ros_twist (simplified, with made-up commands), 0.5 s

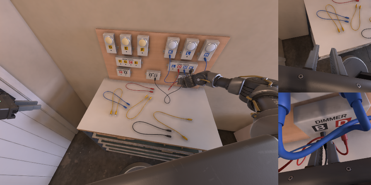R 663 -510 118, 63 -25 -73, -37 -93 0, 11. L 487 390 337, 45 -50 -74, -75 -67 0, 25. Base. Head -13 50. Camera 122 -15 745, 63 -14 -77, -22 -98 0

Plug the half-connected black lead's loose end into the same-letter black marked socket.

right_twist: {linear: {x: 0.016, y: -0.005, z: 0.000}, angular: {x: -0.01, y: -0.01, z: 0.00}}
right_gripper: {position: 0.000}
left_twist: {linear: {x: 0.000, y: 0.000, z: 0.000}, angular: {x: 0.00, y: 0.00, z: 0.00}}
left_gripper: {position: 0.025}
cmd_vel: {linear: {x: 0.000, y: 0.000}, angular: {z: 0.000}}
head: {pan: 0.00, tilt: 0.00}
